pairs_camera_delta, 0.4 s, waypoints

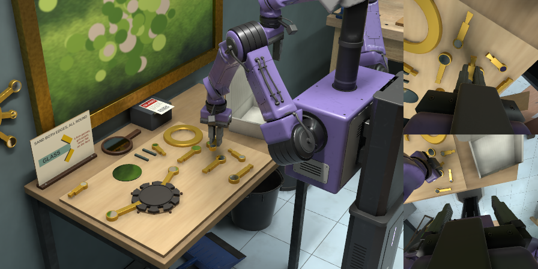R 215 -236 1746, 1 86 52, 62 -41 67, 94. L 48 22 1832, 0 85 52, 93 19 -31, 15. Base. Camera 1035, -1 -86 -52

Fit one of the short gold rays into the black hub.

R: position x=+0 y=+0 z=-1 rotation rx=+0.1 ry=+0.0 rz=+0.0 | L: position x=-52 y=+70 z=-115 rotation rx=-0.7 ry=-28.7 rz=-17.8 grip=-15 | base forward=+0 left=+0 turn_left=+0.0
